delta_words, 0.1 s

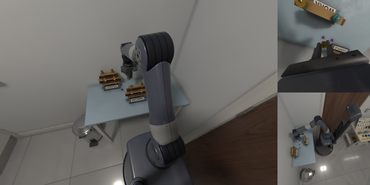R -67 536 558, 0 100 1, -64 0 -77, 18. Base. Head -14 53. Camera 719, 0 79 61, 100 0 0

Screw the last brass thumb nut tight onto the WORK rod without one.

R right 6 up 23 near 35 ccw 9 close 18 B500500500
